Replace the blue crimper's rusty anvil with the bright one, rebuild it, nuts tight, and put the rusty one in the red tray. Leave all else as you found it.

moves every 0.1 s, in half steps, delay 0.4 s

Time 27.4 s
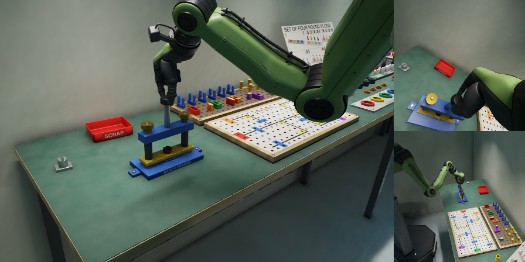C525 R482555427500600500453500588014t515526624i516565625m506544568r490540560e560542396

R485514444500470500500m500501497r500501499
R483524434500464500500
R483538432500462500500
R483548432500462500500r500501499
R482556430500462500500
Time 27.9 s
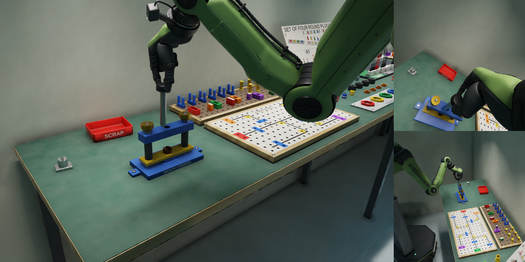C525 R481548420500600500445500583014t515526624i516565625m506544565r490541557e554542395

R481562427499462501500
R481562427499464501500
R483558432500468500500
R487548443500474500500
R490538457500482500500
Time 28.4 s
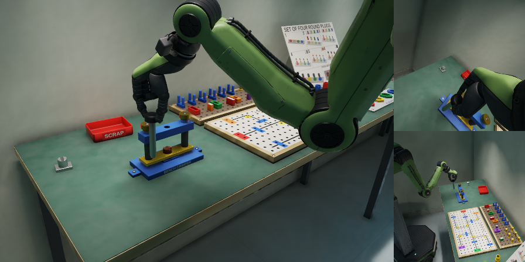C525 R476560402500600500419500558014t515526624i516565625m506545563r490543556e557549379

R494518476499490501500
R497506492
hold
R500498500
hold
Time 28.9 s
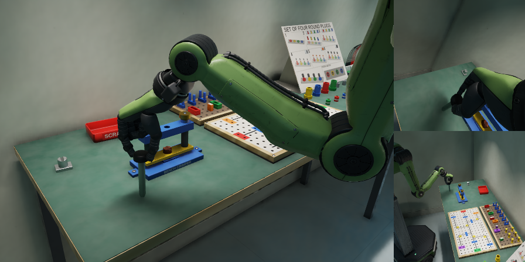C525 R473573387500600500407500537014t515526624i516565625m506545563r490543556e560553362

Rt502513496i501487496
hold
hold
R499502499
R497506500500498497500
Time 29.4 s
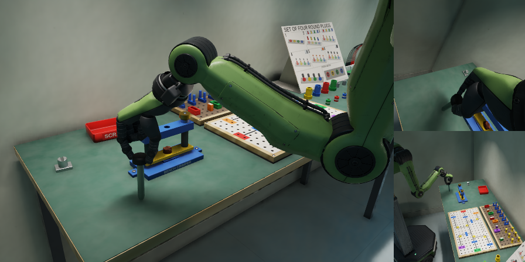C525 R472574387500600500407500537014t515526624i516565625m506545563r490543556e560553361

R497506500
R500504500
hold
hold
hold
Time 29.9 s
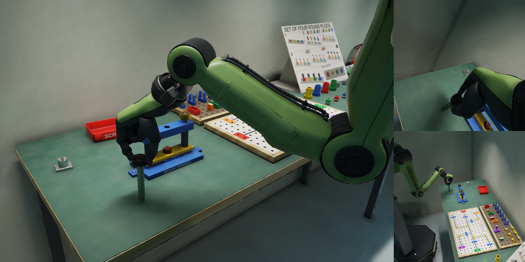C525 R472574387501600500407501536014t516526624i515565625m506545563r490543556e560553361

R500502500t500507499i501493499
Rt499500500i500499500
Rt500498500i500501500
Rt500497500i500503500
Rt500497500i500504500
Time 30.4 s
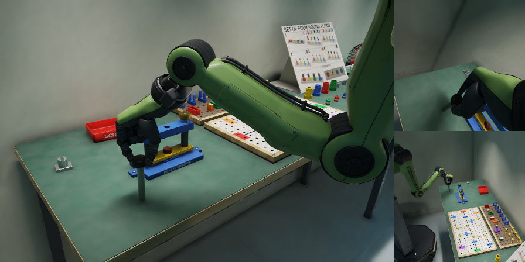C525 R472575387501600500407501536014t516526624i515565625m506545563r490543556e560553361

Rt500494500i500509500m500500502r500499502
Rt500495500m500499506r500498506
R500498500r500497507
R500488500t499499500m500500506r500498506
R499476501500502500500m500500506r500499505
